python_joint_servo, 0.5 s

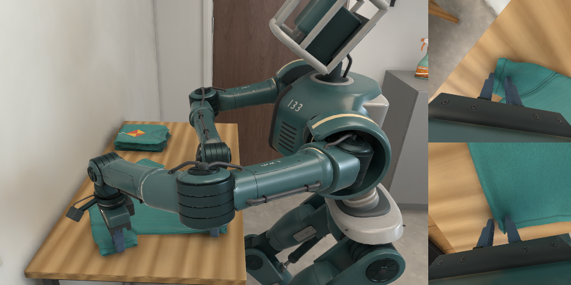R joints 83 -10 -93 92 84 -87 103, 303 144 778, -1 1 -100, -1 -100 -1, 25. L joints 97 36 -110 82 -82 76 -103, 533 210 777, 0 0 -100, 54 -84 -1, 23. Torso joints 260. Base. Camera 284 824 1373, 3 -89 -46, -100 -4 1
right.servo_j([1.453, -0.178, -1.629, 1.601, 1.463, -1.527, 1.790])
right.gripper.move(0.025)
left.servo_j([1.688, 0.630, -1.914, 1.432, -1.436, 1.320, -1.806])
left.gripper.move(0.023)
torso.move(0.260)
base.move(0.000, 0.000, 0.000)

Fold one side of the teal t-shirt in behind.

right.servo_j([1.452, -0.178, -1.629, 1.598, 1.463, -1.528, 1.788])
right.gripper.move(0.022)
